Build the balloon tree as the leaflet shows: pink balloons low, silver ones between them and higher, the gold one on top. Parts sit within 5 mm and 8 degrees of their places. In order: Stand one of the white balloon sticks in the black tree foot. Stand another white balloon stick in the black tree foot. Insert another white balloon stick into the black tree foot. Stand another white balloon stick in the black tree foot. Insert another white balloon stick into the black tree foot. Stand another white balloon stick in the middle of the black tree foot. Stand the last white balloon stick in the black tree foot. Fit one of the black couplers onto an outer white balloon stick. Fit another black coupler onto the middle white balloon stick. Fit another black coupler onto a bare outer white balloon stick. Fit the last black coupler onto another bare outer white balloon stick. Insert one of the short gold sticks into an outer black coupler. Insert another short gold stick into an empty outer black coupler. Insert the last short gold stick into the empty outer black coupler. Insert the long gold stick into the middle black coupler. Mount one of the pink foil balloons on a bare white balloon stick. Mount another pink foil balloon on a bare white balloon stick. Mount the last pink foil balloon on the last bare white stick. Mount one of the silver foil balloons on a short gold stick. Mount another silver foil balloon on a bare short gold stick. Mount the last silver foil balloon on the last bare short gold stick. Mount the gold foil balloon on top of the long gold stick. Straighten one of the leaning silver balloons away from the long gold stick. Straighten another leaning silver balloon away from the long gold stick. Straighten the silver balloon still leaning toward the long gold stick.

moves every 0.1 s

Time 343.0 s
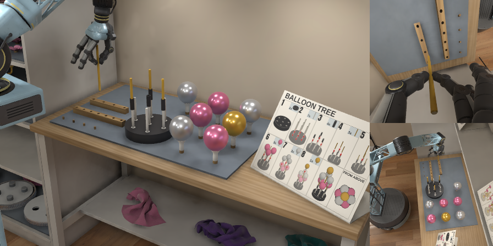C526 R404669758483599504425490434003t500484675i530598675m500510677r470599675e430544659

R533474464499509501500i500496502r500498500
R534475463500509501500
R534475463500509500500i500497501r500498501
R534476463499508500500r500497501
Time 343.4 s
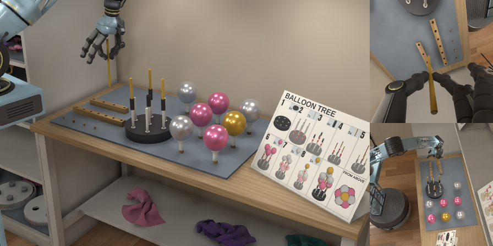C526 R418659743484598507417490444003t500484675i530594676m500510677r470597675e435532642

R534477463499508500500
R535478463499509501500
R535477462499509500500
R534477462499509500500
